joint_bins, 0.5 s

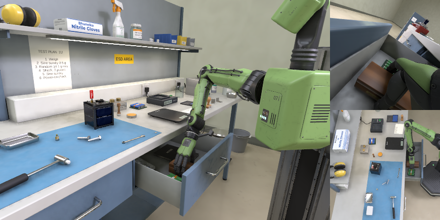R joints -57 101 129 -11 64, 301 -256 29, -2 4 -100, 70 72 2, 84, tips 15 -3 124, 21 96 126, 4 97 125, -12 97 122. Torso joints 596. Camera 559 544 532, -17 -95 -26, -99 17 4

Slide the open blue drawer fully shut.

128 128 128 128 128 223 128 128 128 128 128 128 128 128 128 128 128 128 168
